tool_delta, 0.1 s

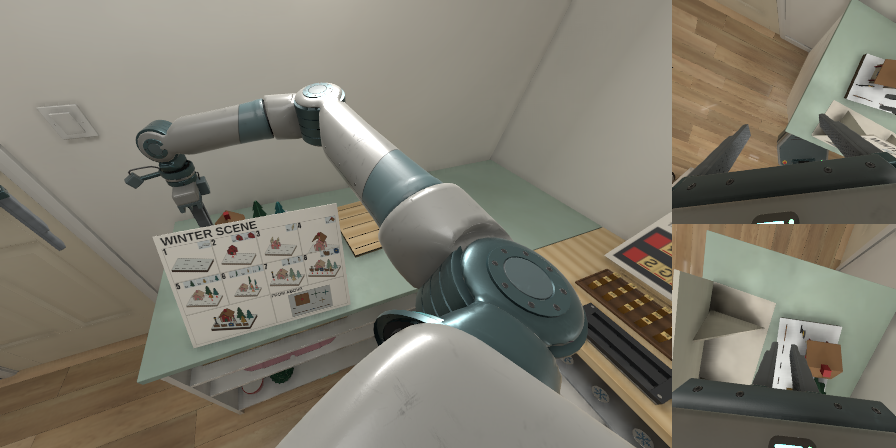R -358 468 451, 2 100 -4, -45 4 89, 22. L -568 326 227, 0 100 -1, 61 0 79, 128. Base. Head -47 44. Camera 634, 0 70 72, 100 0 0

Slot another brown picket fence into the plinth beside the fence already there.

R458495455501500500500 L500500500500500500500 B500500500 E501500
